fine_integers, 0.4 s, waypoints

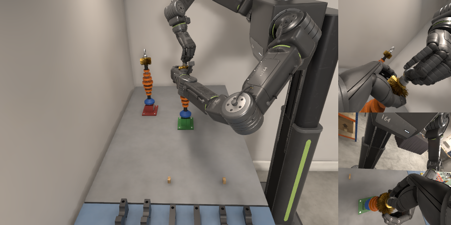R 403 -76 342, 14 -15 -98, -66 72 -21, 3, tips 12 31 104, 17 46 105, 3 46 105, -11 48 102, -23 43 92. L 416 -65 298, -43 -90 -9, -90 43 -1, 49, tips 12 -8 105, 17 -70 105, 3 -70 105, -10 -70 102, -24 -67 92. Base. Camera 412 975 663, 7 -87 -49, -100 -5 -4
40313,-7605,34220,-11088,28454,-2965,273,1233,3065,10408,1663,4573,10494,340,4622,10524,-1070,4804,10159,-2273,4305,9210,41599,-6474,29750,9194,-14679,8507,4901,1210,-818,10453,1744,-6966,10519,344,-6991,10535,-1001,-6952,10187,-2350,-6671,9158,0,0,0

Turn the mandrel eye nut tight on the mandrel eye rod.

40229,-7329,34271,-7000,29992,-3183,0,1409,4218,10003,1686,3576,10113,354,4267,10383,-1059,4767,10112,-2309,4355,9207,41601,-6508,29717,9200,-14675,8498,3471,1211,-3028,10151,1693,-5756,10412,260,-6400,10482,-983,-6525,10206,-2347,-6655,9159,4,13,-1
